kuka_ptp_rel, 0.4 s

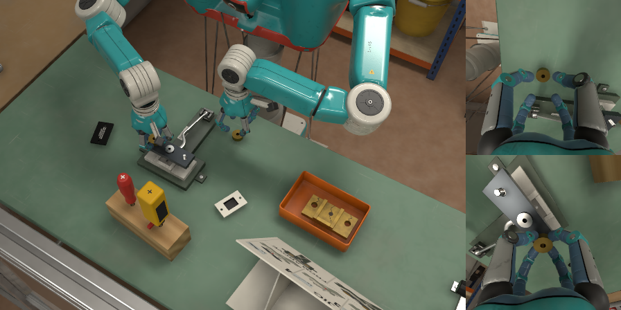R joints 72 17 -53 71 66 -100 144, 511 -47 79, 0 0 -100, 10 -99 0, 24, tips 0 -20 122, 19 0 122, 0 18 122, -19 0 122. L joints 64 36 -62 115 -107 99 139, 367 107 64, 1 0 -100, 61 79 1, 43, tips 0 28 123, 28 0 123, 0 -28 123, -28 0 123. Torso joints 470. Base. Camera 1050 482 1130, -47 -27 -84, -48 88 -2

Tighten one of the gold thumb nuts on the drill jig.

R: PTP_REL {A1 -0.78, A2 -0.84, A3 1.60, A4 -0.47, A5 -1.64, A6 -1.01, A7 12.75}
R: GRIP(33.0)
R: SET_thumb({thumb_x 0.0, thumb_y -9.5, thumb_z 2.5})
R: SET_index({index_x 12.5, index_y 0.0, index_z 3.6})
R: SET_middle({middle_x 0.0, middle_y 12.0, middle_z 3.5})
R: SET_ring({ring_x -11.1, ring_y 0.0, ring_z 3.4})
L: PTP_REL {A1 -0.01, A2 0.01, A3 0.01, A4 -0.08, A5 0.01, A6 -0.03, A7 -0.08}
L: GRIP(43.4)
